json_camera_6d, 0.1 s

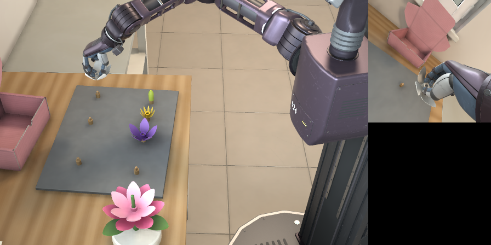R -245 -142 1364, -1 73 68, -98 -12 12, 9, tips 13 29 104, 20 51 105, 5 51 105, -8 34 48, -18 34 44. Base. Camera 1003, 0 -73 -68
{"arm": {"position": [-0.245, -0.142, 1.364], "rotation": [-0.173, 0.670, -0.722, -0.985, -0.123, 0.122], "gripper": 0.009, "thumb": [0.013, 0.029, 0.104], "index": [0.020, 0.051, 0.105], "middle": [0.005, 0.051, 0.105], "ring": [-0.008, 0.034, 0.048], "little": [-0.018, 0.034, 0.044]}, "base": [0.000, 0.000, 0.000]}

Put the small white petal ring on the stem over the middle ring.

{"arm": {"position": [-0.228, -0.118, 1.307], "rotation": [-0.069, 0.679, -0.731, -0.998, -0.047, 0.050], "gripper": 0.000, "thumb": [0.014, 0.038, 0.101], "index": [0.019, 0.046, 0.104], "middle": [0.005, 0.046, 0.103], "ring": [-0.008, 0.034, 0.048], "little": [-0.018, 0.034, 0.043]}, "base": [0.000, 0.000, 0.000]}
